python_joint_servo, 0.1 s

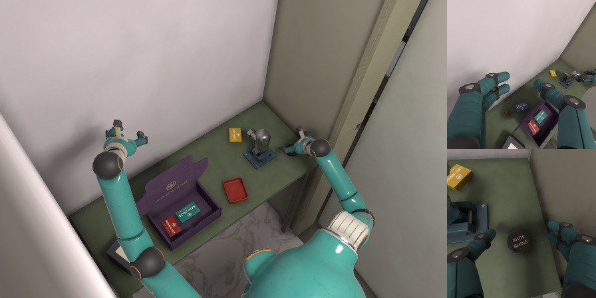R joints 4 37 31 111 31 -78 93, 422 -576 60, 60 -26 -76, -29 -95 10, 86, tips 0 -52 145, 12 51 147, -12 51 146. L joints 101 22 -1 57 53 -92 75, 665 15 504, 50 -63 -59, -78 -63 0, 40, tips 0 29 146, 12 -27 147, -12 -27 147. Torso joints 472. Base. Camera -45 416 1660, 34 -41 -85, -73 -68 3
right.servo_j([0.076, 0.640, 0.543, 1.933, 0.544, -1.367, 1.622])
right.gripper.move(0.086)
right.move_thumb(0.000, -0.052, 0.145)
right.move_index(0.012, 0.051, 0.147)
right.move_middle(-0.012, 0.051, 0.146)
left.servo_j([1.758, 0.376, -0.022, 0.995, 0.918, -1.610, 1.306])
left.gripper.move(0.040)
left.move_thumb(0.000, 0.029, 0.146)
left.move_index(0.012, -0.027, 0.147)
left.move_middle(-0.012, -0.027, 0.147)
torso.move(0.472)
base.move(0.000, 0.000, 0.000)

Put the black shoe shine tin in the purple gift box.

right.servo_j([0.065, 0.619, 0.532, 1.922, 0.529, -1.335, 1.613])
right.gripper.move(0.076)
right.move_thumb(0.000, -0.048, 0.145)
right.move_index(0.012, 0.046, 0.147)
right.move_middle(-0.012, 0.045, 0.146)
left.move_index(0.012, -0.028, 0.147)
left.move_middle(-0.012, -0.028, 0.147)
